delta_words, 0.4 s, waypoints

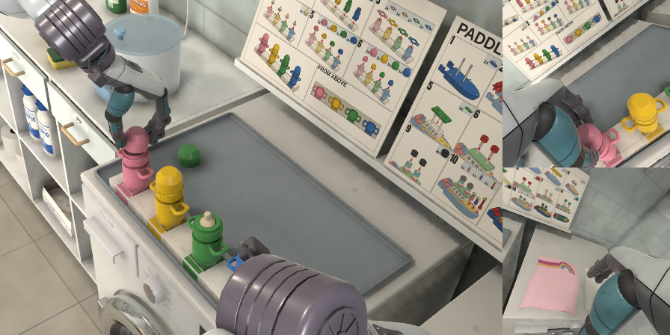R 161 608 327, 0 100 0, 97 0 26, 119, tips 21 -14 152, 30 130 154, 6 130 154. L -164 760 937, -10 99 -8, -82 -13 -56, 37, tips 22 -29 153, 34 -86 155, 9 -86 154. Camera 912, 4 66 75, 100 -6 0

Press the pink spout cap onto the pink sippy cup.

R left 1i500500500m500500500 L away 1 close 15t503472493i498515496m500514495
